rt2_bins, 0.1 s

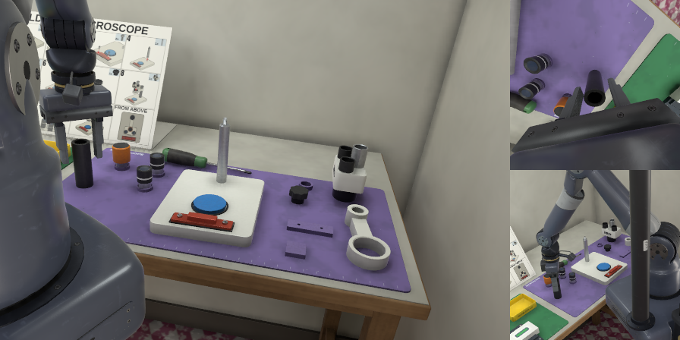R 368 296 849, 0 0 -100, -94 35 0, 49. Base. Camera -58 -331 1177, 78 46 -43, 54 -84 9

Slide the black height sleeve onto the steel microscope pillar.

0 128 128 128 128 128 128 207 128 128 128
